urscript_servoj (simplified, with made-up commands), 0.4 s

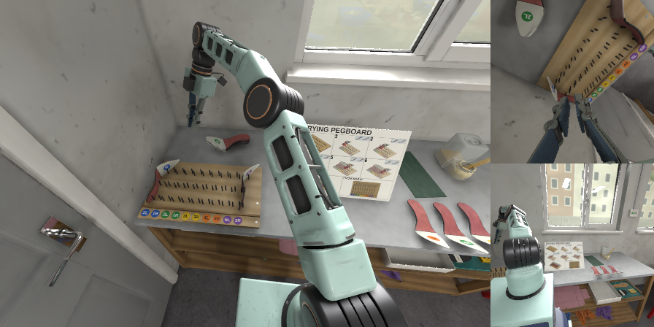R joints -18 63 37 32 -12 91 -103, 571 394 301, -22 27 -94, -65 -76 -7, 13. Torso joints 404. Base. Head 6 49. Camera -2 143 757, 66 7 -75, 10 -99 0
servoj([-0.3134, 1.1073, 0.6476, 0.5641, -0.2097, 1.5814, -1.8037])
rq_move(231)
set_torso([0.404])
set_base([0.000, 0.000, 0.0000])
set_head([0.1012, 0.8516])

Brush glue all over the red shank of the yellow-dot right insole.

set_base([0.002, -0.057, 0.0012])
set_head([0.0982, 0.8502])
